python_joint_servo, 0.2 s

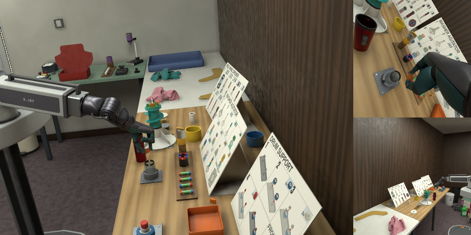R joints -4 80 32 29 -52 -64, 629 123 904, 11 -8 -99, 60 80 0, 1, tips 15 33 121, 16 66 122, 7 33 74, -8 29 67, -17 31 59. Torso joints 696. Base. Camera 1253 -1065 1555, -35 86 -37, 94 33 -10
arm.servo_j([-0.078, 1.391, 0.032, 0.508, -0.911, -1.114])
arm.gripper.move(0.001)
arm.move_thumb(0.015, 0.033, 0.121)
arm.move_index(0.016, 0.066, 0.122)
arm.move_middle(0.007, 0.033, 0.074)
arm.move_ring(-0.008, 0.029, 0.067)
arm.move_little(-0.017, 0.031, 0.059)
torso.move(0.696)
base.move(0.000, 0.000, 0.000)

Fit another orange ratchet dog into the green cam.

arm.servo_j([-0.162, 1.433, 0.036, 0.554, -1.001, -1.193])
arm.gripper.move(0.000)
arm.move_thumb(0.016, 0.037, 0.120)
arm.move_index(0.016, 0.062, 0.122)
arm.move_middle(0.007, 0.033, 0.075)
arm.move_ring(-0.008, 0.029, 0.065)
arm.move_little(-0.016, 0.031, 0.060)
